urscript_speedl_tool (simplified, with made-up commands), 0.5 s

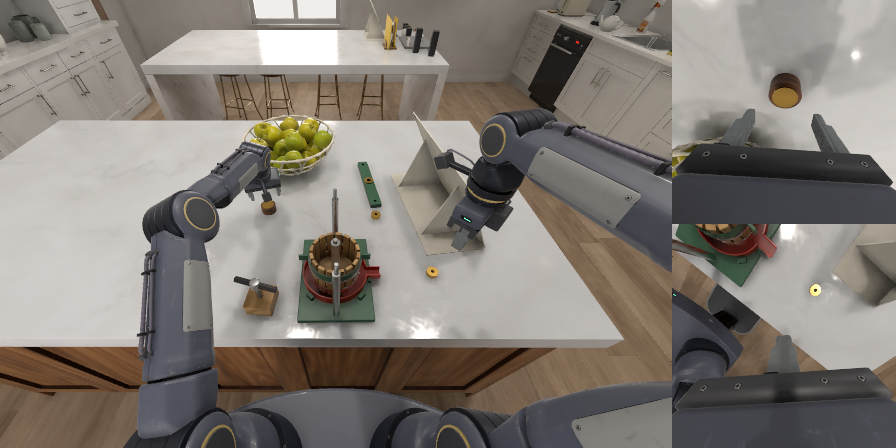R 241 409 330, -1 100 0, 70 1 71, 0. L -243 608 701, -11 92 37, -96 0 -29, 78. Base. Head 0 47. Camera 682, 0 73 68, 100 0 0

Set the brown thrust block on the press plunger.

right: speedl(in_tool([0.000, 0.000, 0.000, 0.00, 0.00, 0.00]), a=5)
right: rq_move(255)
left: speedl(in_tool([0.022, 0.000, 0.044, 0.00, -0.01, -0.02]), a=5)
left: rq_move(75)
set_base([0.000, 0.000, 0.000])
set_head([0.00, 0.00])
